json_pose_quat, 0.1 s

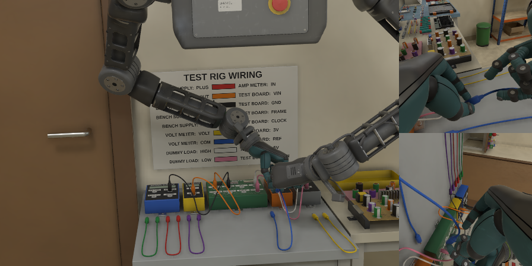R 103 -99 125, 87 0 -49, 0 100 0, 13, tips 15 27 125, 15 67 125, 6 43 75, -10 40 66. L 159 -96 104, -50 -1 -87, -1 100 0, 0, tips 15 -36 125, 16 -57 126, 7 -45 63, -10 -43 55. Base. Camera -1296 153 610, 97 -3 -23, -4 -100 -4
{"right": {"position": [0.103, -0.099, 0.125], "rotation": [0.503, -0.001, 0.864, -0.002], "gripper": 0.013, "thumb": [0.015, 0.027, 0.125], "index": [0.015, 0.067, 0.125], "middle": [0.006, 0.043, 0.075], "ring": [-0.010, 0.040, 0.066]}, "left": {"position": [0.159, -0.096, 0.104], "rotation": [0.258, 0.002, -0.966, 0.002], "gripper": 0.000, "thumb": [0.015, -0.036, 0.125], "index": [0.016, -0.057, 0.126], "middle": [0.007, -0.045, 0.063], "ring": [-0.010, -0.043, 0.055]}, "base": [0.000, 0.000, 0.000]}

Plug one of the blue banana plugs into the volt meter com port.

{"right": {"position": [0.126, -0.095, 0.111], "gripper": 0.005, "thumb": [0.015, 0.032, 0.125], "index": [0.015, 0.062, 0.125]}, "left": {"thumb": [0.016, -0.048, 0.121], "index": [0.018, -0.044, 0.121]}}
